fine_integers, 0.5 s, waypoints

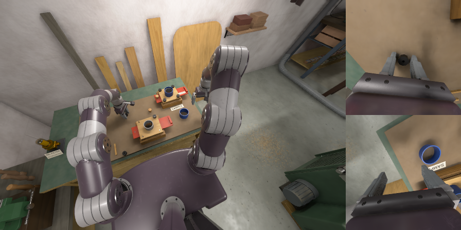R 404 -389 998, 1 0 -100, 23 97 0, 94. L 583 128 872, 0 0 -100, -88 48 0, 40. Base. Camera 8 -27 1615, 50 -20 -84, -37 -93 0
40408,-38935,99793,3613,31153,30,9400,58289,12770,87221,-16022,27017,27,3951,0,0,0

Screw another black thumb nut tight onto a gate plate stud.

40429,-38938,99783,3612,31151,26,9400,58296,12840,87619,-16117,26908,-59,0,-23,2,0
